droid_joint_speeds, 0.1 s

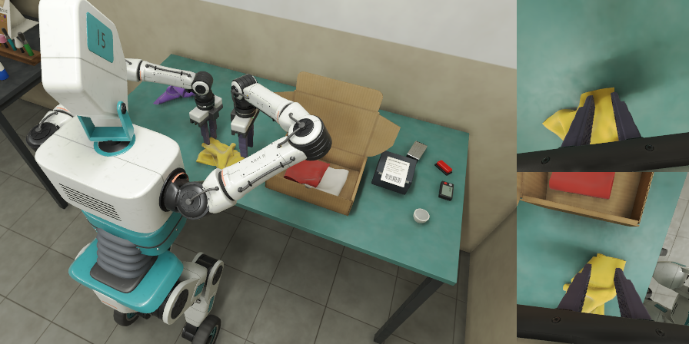R joints 132 46 -122 116 -65 79 -35, 391 -209 118, 0 0 -100, -100 -7 0, 40. L joints 98 7 -101 82 100 -81 -28, 463 -17 22, 0 0 -100, 98 -19 0, 30. Torso joints 257. Base. Camera -360 -579 1018, 58 25 -77, 40 -91 1

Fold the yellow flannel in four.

[0.00, 0.00, 0.00, 0.00, 0.00, 0.00, -0.01, 0.68, -0.05, 0.00, -0.03, 0.01, -0.04, 0.04, 0.02, 0.77, 0.000, 0.000, 0.000, 0.00]
